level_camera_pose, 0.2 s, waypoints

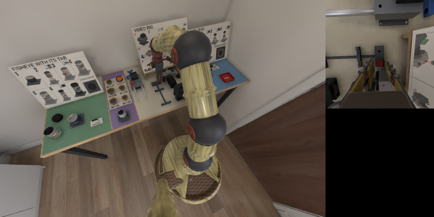R -35 659 645, 0 100 0, -38 0 92, 36. Base. Camera 713, 0 87 48, 100 0 0
R491665411500600500462500592036 B500500500

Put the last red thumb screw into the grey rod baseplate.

R491667411500600500462500592036
